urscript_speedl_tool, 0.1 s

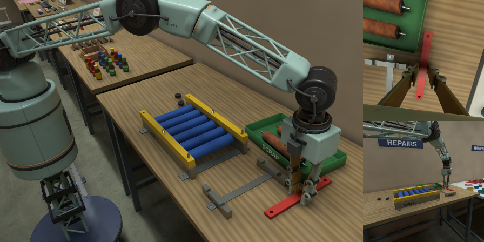R 282 689 645, 0 100 0, 49 0 -87, 32. Base. Camera 715, -5 54 84, 100 10 0

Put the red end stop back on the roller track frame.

speedl(in_tool([0.000, 0.000, 0.000, 0.00, 0.00, 0.00]), a=5)
rq_move(254)
set_base([0.000, 0.000, 0.00])
